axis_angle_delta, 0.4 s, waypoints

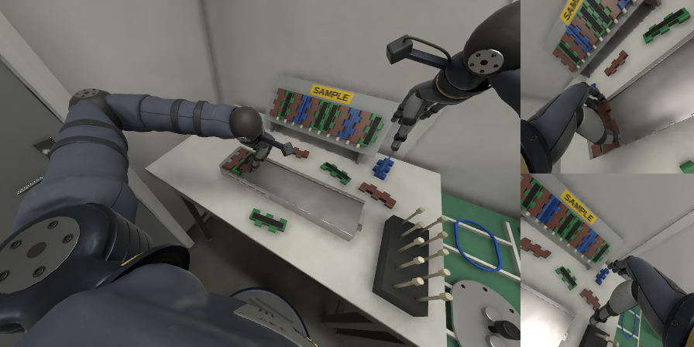R 570 -82 273, 0 0 -100, 100 0 0, 96, tips 15 -12 123, 21 106 124, 4 106 125, -13 107 122, -28 104 102. L 480 230 102, -5 15 -99, -100 2 6, 41, tips 15 -8 125, 15 -83 125, 6 -45 63, -10 -43 56, -22 -42 51. Base. Head 29 50. Camera 119 36 521, 57 31 -76, 48 -88 0

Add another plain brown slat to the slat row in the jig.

right position: 0.0 0.1 0.0
left position: 0.2 -1.1 -2.8; rotation: -0.26 0.08 -0.96 2.6; gripper: 2.6; thumb: 0.1 -1.9 -0.1; index: 0.2 1.9 -0.2; middle: 0.0 0.0 0.0; ring: 0.0 0.0 0.0; little: 0.0 0.0 0.0
base: 0.0 0.0 0.0
